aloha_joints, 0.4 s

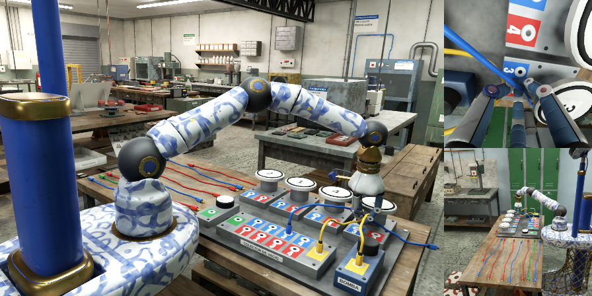R joints 19 60 -44 66 43 66 -43, 527 -388 937, 7 -1 -100, 94 -33 7, 0, tips 0 -6 149, 6 4 149, -6 4 149. Torso joints 570. Base. Camera -373 -605 1363, 74 62 -26, 64 -76 3
[0.328, 1.039, -0.763, 1.147, 0.754, 1.158, -0.756, 0.00, 0.000, -0.006, 0.149, 0.006, 0.004, 0.149, -0.006, 0.004, 0.149, 0.570, 0.000, 0.000, 0.000]

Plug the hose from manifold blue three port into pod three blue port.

[0.426, 1.046, -0.760, 0.998, 0.745, 1.244, -0.748, 0.04, 0.000, 0.008, 0.141, -0.010, -0.006, 0.138, 0.011, -0.006, 0.138, 0.570, 0.000, 0.000, 0.000]
